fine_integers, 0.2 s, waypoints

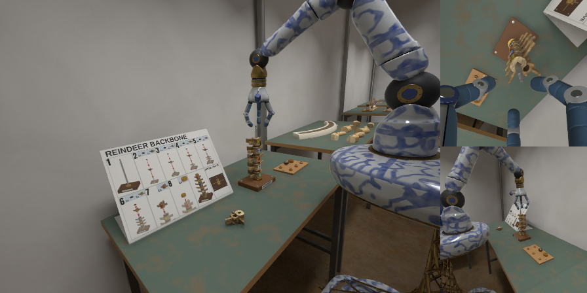R 510 117 1037, 8 -3 -100, 98 16 8, 52, tips 0 -35 146, 29 17 147, -29 17 147. Base. Camera -63 756 1168, 78 -58 -26, -61 -79 -8
51025,11704,103652,19789,23290,437,5233,0,-3513,14645,2913,1712,14657,-2907,1682,14651,0,0,0

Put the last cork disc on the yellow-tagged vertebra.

51421,6446,102960,20937,21167,214,6017,0,-3795,14638,3317,1907,14648,-3315,1882,14642,-5,-1,-1
